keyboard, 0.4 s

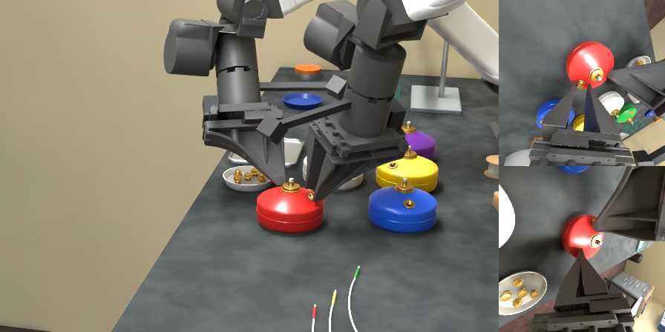R 44 405 985, 10 78 -62, 9 -63 -77, 0. L 86 400 941, -12 95 28, -38 -31 87, 21. Camera 454, 0 37 93, 100 -1 0

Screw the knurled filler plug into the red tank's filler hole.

L> s3 i10 q23 l3
